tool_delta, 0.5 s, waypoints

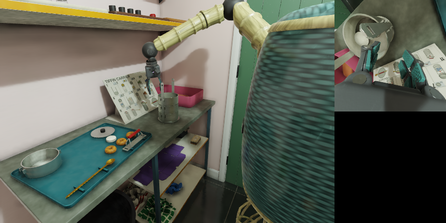R -79 271 1043, 7 99 12, -98 9 -15, 59. Base. Camera 471, -1 37 93, 100 3 0

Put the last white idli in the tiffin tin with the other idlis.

R605633531493515443500 B500500500
